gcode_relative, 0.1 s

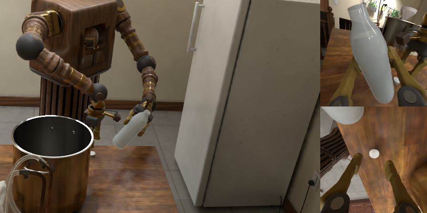R 425 -309 75, 0 0 -100, 32 -95 0, 52. L 536 -200 141, 32 -95 -1, -82 -28 51, 57. Camera 1397 -1579 1076, -43 78 -45, 83 54 14

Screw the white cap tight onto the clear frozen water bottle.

T2 G91 G1 X-0.1 Y-0.6 Z0.5 A2.3 B-5.2 C0.0 S45.9
